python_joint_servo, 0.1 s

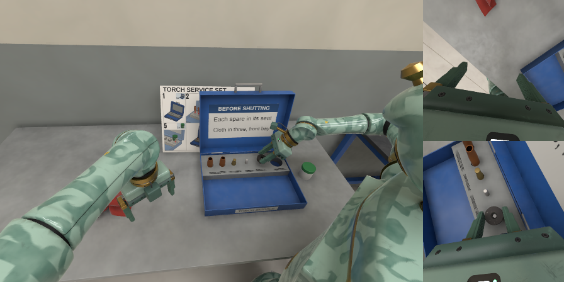R joints 55 75 -65 124 -126 53 -10, 457 -257 73, 41 41 -81, 71 -70 0, 39. L joints 122 45 -114 105 132 -94 83, 491 226 189, 0 0 -100, 0 -100 0, 110. Torso joints 288. Base. Camera 193 304 688, 53 -50 -69, -66 -75 5
right.servo_j([0.951, 1.302, -1.139, 2.162, -2.203, 0.918, -0.169])
right.gripper.move(0.039)
left.servo_j([2.130, 0.781, -1.998, 1.827, 2.300, -1.637, 1.454])
left.gripper.move(0.110)
torso.move(0.288)
base.move(0.000, 0.000, 0.000)

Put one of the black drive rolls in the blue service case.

right.servo_j([0.934, 1.294, -1.146, 2.150, -2.216, 0.897, -0.164])
right.gripper.move(0.034)
